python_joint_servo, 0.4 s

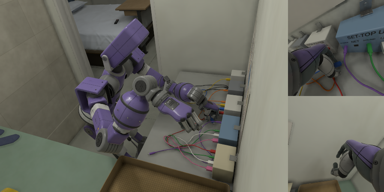R joints 114 51 -35 96 38 -96 45, 607 -368 447, 46 -6 -89, 78 -45 43, 10, tips 17 29 107, 18 65 108, 7 43 74, -10 41 66. L joints 70 12 -38 90 4 -102 67, 598 107 28, -3 -9 -100, -82 -57 7, 16, tips 15 -25 124, 15 -69 125, 6 -44 74, -10 -40 66. Torso joints 399. Base. Camera 724 -865 1015, -39 68 -62, 91 38 -15
right.servo_j([1.990, 0.899, -0.614, 1.671, 0.665, -1.684, 0.789])
right.gripper.move(0.010)
right.move_thumb(0.017, 0.029, 0.107)
right.move_index(0.018, 0.065, 0.108)
right.move_middle(0.007, 0.043, 0.074)
right.move_ring(-0.010, 0.041, 0.066)
left.servo_j([1.230, 0.213, -0.655, 1.568, 0.073, -1.777, 1.168])
left.gripper.move(0.016)
left.move_thumb(0.015, -0.025, 0.124)
left.move_index(0.015, -0.069, 0.125)
left.move_middle(0.006, -0.044, 0.074)
left.move_ring(-0.010, -0.040, 0.066)
torso.move(0.399)
base.move(0.000, 0.000, 0.000)

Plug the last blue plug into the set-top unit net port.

right.move_thumb(0.017, 0.028, 0.106)
right.move_index(0.017, 0.065, 0.108)
right.move_middle(0.007, 0.043, 0.075)
right.move_ring(-0.010, 0.041, 0.065)
left.servo_j([1.200, 0.221, -0.639, 1.593, 0.048, -1.747, 1.215])
left.gripper.move(0.012)
left.move_thumb(0.015, -0.028, 0.124)
left.move_index(0.015, -0.065, 0.125)
